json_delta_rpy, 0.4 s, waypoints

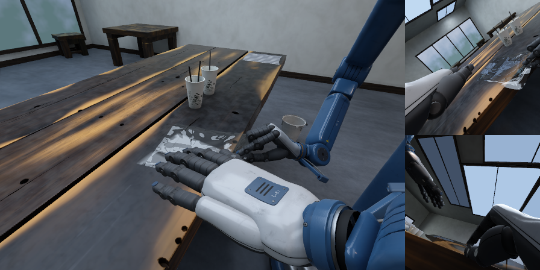R 496 -249 802, 94 -15 -30, 27 -19 94, 0, tips 21 55 177, 23 75 179, 9 62 105, -14 57 93, -31 55 84. L 674 -25 878, 13 -28 -95, -40 87 -31, 42, tips 79 -147 106, 38 -204 137, 6 -218 144, -25 -206 138, -56 -171 126. Camera 783 153 1210, -28 -77 -58, -94 33 2

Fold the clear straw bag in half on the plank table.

{"right": {"position": {"x": 7.7, "y": -7.1, "z": 35.5}, "rotation": {"roll": 10.3, "pitch": 13.1, "yaw": 1.2}, "thumb": {"thumb_x": 1.0, "thumb_y": 14.0, "thumb_z": -5.0}, "index": {"index_x": 2.0, "index_y": -14.0, "index_z": -5.0}, "middle": {"middle_x": 0.0, "middle_y": -0.8, "middle_z": -8.7}, "ring": {"ring_x": 0.1, "ring_y": 0.0, "ring_z": -7.1}, "little": {"little_x": 1.4, "little_y": 1.6, "little_z": -5.6}}, "left": {"position": {"x": -0.1, "y": 0.1, "z": 0.2}, "thumb": {"thumb_x": -0.2, "thumb_y": -0.3, "thumb_z": 0.0}, "index": {"index_x": 0.0, "index_y": -0.7, "index_z": -0.2}, "ring": {"ring_x": 0.3, "ring_y": 0.7, "ring_z": 0.5}, "little": {"little_x": -0.7, "little_y": -3.1, "little_z": -4.9}}}
